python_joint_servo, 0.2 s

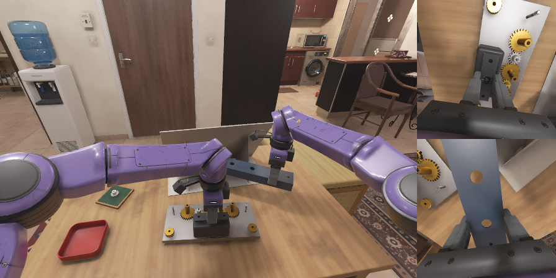R joints 115 19 50 50 96 102 -80, 643 -227 122, 0 0 -100, 93 -37 0, 62. L joints 117 10 64 82 94 90 128, 500 -7 91, 1 0 -100, 100 5 1, 25. Torso joints 574. Base. Camera 126 0 568, 86 0 -50, 0 -100 0
right.servo_j([2.003, 0.339, 0.880, 0.876, 1.681, 1.775, -1.394])
right.gripper.move(0.062)
left.servo_j([2.046, 0.173, 1.122, 1.433, 1.637, 1.576, 2.242])
left.gripper.move(0.025)
torso.move(0.574)
base.move(0.000, 0.000, 0.000)

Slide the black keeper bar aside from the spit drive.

right.servo_j([2.005, 0.344, 0.882, 0.881, 1.683, 1.772, -1.391])
right.gripper.move(0.052)
left.servo_j([2.039, 0.177, 1.121, 1.447, 1.634, 1.564, 2.256])
left.gripper.move(0.000)
